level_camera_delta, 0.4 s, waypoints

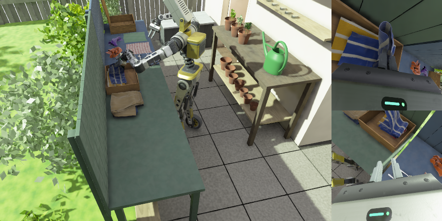R -178 1005 2235, -49 70 -52, -85 -24 47, 25. L -495 1132 1924, -71 67 22, -24 -52 82, 3. Base. Camera 2112, -2 66 75, 100 3 0

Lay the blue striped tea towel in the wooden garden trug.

R500500500 L508549464506500502501 B500500500
